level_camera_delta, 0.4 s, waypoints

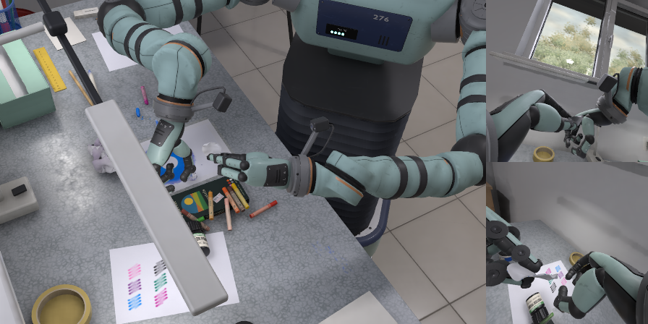R -71 796 608, 32 93 -20, -70 9 -70, 7, tips 15 26 90, 15 54 92, 6 37 62. L -10 726 612, -84 25 48, 53 48 70, 0, tips 13 -36 105, 14 -46 106, 5 -38 53. Camera 963, 3 77 64, 100 -4 0

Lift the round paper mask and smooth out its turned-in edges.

R500501495505500496501t500499500i500500500m500500500 L500503497493496504500t505465480i508535478m500500500
